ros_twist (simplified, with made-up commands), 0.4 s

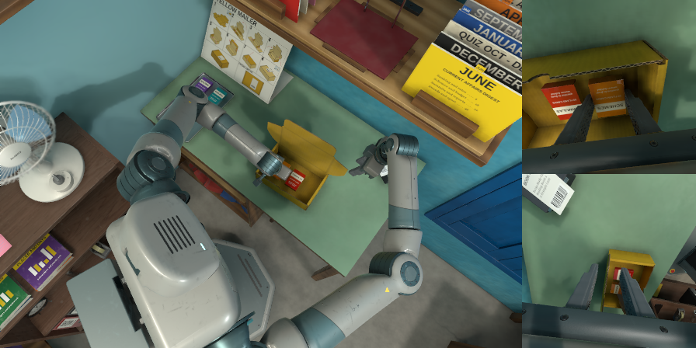R 680 64 255, -11 24 -97, -91 -41 0, 40. L 503 264 28, 31 14 -94, -40 91 0, 54. Base. Camera 166 -136 1369, 18 30 -94, 86 -52 0

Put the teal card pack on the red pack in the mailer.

right_twist: {linear: {x: 0.000, y: 0.000, z: 0.000}, angular: {x: 0.00, y: 0.00, z: 0.00}}
right_gripper: {position: 0.040}
left_twist: {linear: {x: 0.000, y: -0.002, z: -0.003}, angular: {x: 0.00, y: 0.01, z: 0.00}}
left_gripper: {position: 0.068}
cmd_vel: {linear: {x: 0.000, y: 0.000}, angular: {z: 0.000}}
